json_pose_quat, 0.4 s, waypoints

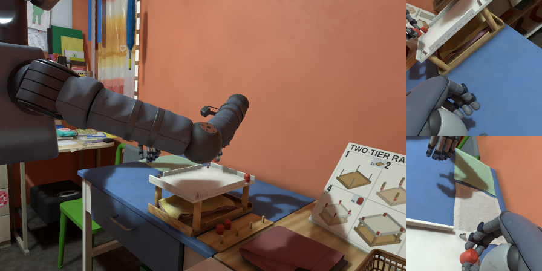R 632 -191 174, 0 0 -100, 44 90 0, 14, tips 15 32 124, 24 62 126, 6 60 125, -10 43 56, -22 41 51. L 555 144 97, 0 0 -100, -1 100 0, 36, tips 15 -22 124, 21 -72 125, 4 -72 125, -12 -73 122, -27 -74 109. Base. Camera -139 -875 432, 70 69 -18, 71 -70 7
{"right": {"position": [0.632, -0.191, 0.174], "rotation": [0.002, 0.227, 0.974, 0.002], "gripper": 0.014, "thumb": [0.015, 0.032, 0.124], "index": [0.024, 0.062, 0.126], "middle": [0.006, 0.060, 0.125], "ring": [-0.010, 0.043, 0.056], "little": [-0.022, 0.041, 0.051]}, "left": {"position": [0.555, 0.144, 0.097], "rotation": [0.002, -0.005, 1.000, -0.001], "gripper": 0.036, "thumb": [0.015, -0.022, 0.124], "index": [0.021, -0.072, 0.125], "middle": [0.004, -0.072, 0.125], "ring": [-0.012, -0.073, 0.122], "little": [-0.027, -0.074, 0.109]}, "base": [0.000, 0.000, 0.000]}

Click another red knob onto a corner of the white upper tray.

{"right": {"position": [0.649, -0.143, 0.168], "rotation": [0.000, 0.117, 0.993, 0.002], "gripper": 0.000, "thumb": [0.016, 0.043, 0.121], "index": [0.023, 0.055, 0.124], "middle": [0.006, 0.055, 0.123], "ring": [-0.011, 0.043, 0.055], "little": [-0.021, 0.041, 0.051]}, "left": {"gripper": 0.035}}
